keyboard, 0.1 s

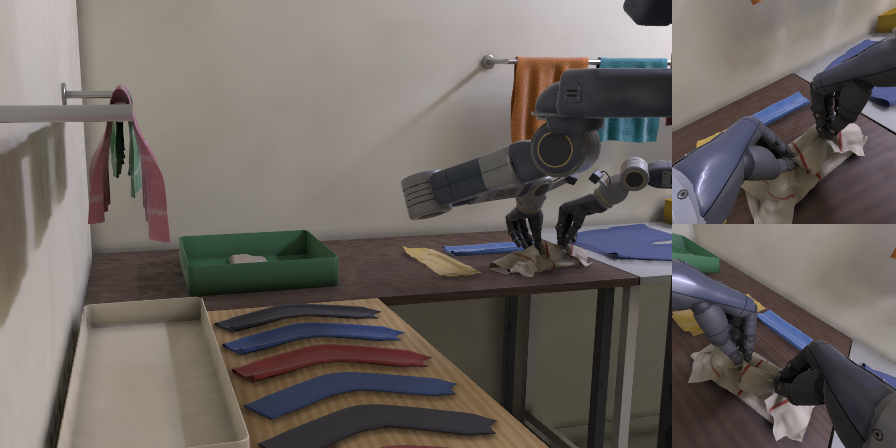R 578 400 1855, -32 94 -9, -55 -11 82, 0, tips 15 42 125, 22 49 125, 4 52 126, -13 47 122, -28 49 110. L 500 398 1823, 29 94 16, 17 11 -98, 0, tips 15 -41 126, 21 -54 127, 4 -49 126, -13 -46 122, -27 -49 109. Base. Camera 468, 0 19 98, 100 0 0

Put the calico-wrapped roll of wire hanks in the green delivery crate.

R> d1 f1 s3 L> d1 s3 i1
